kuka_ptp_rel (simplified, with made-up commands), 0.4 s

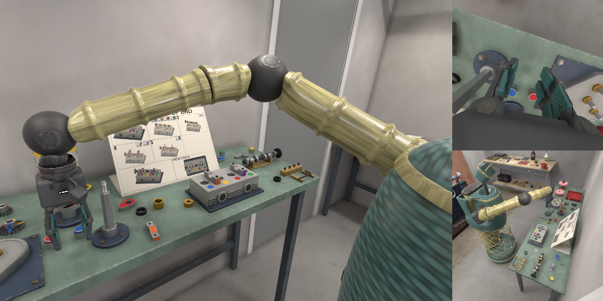R joints 117 -15 70 73 125 74 -100, 640 401 76, 0 1 -100, 4 100 1, 45. Torso joints 536. Base. Camera 90 432 456, 71 -61 -35, -64 -77 5

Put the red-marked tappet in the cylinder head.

PTP_REL {A1 1.22, A2 -2.16, A3 -3.18, A4 -4.58, A5 3.95, A6 -0.33, A7 20.97}
